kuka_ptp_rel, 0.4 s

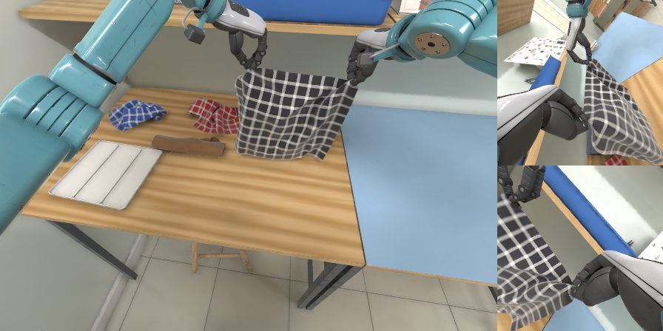R joints 104 37 -85 93 52 -63 51, 657 -150 1085, 29 0 -96, 94 20 29, 0, tips 16 41 123, 21 56 125, 5 57 125. L joints 87 18 -45 69 69 -76 -29, 662 87 1100, 29 -1 -96, -44 89 -14, 0, tips 13 -43 123, 20 -55 125, 4 -53 124. Torso joints 278. Base. Head 9 49. Camera 157 12 1330, 65 10 -75, 15 -99 0

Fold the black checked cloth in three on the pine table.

R: PTP_REL {A1 -2.53, A2 2.74, A3 -0.98, A4 6.88, A5 -3.05, A6 -1.47, A7 4.48}
R: GRIP(0.0)
L: PTP_REL {A1 -5.81, A2 3.40, A3 -0.48, A4 9.13, A5 -1.76, A6 1.09, A7 4.05}
